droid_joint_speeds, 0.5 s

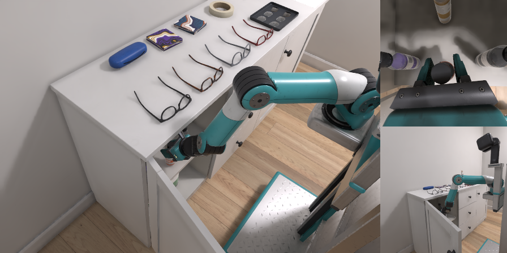R joints -50 77 91 32 -21 47, 683 229 520, 71 7 -70, 10 -99 0, 41. Torso joints 490. Camera 262 741 1423, 36 -55 -75, -78 -62 8

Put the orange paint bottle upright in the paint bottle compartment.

[0.00, 0.04, -0.04, 0.00, 0.00, 0.00, 0.68, 0.000]
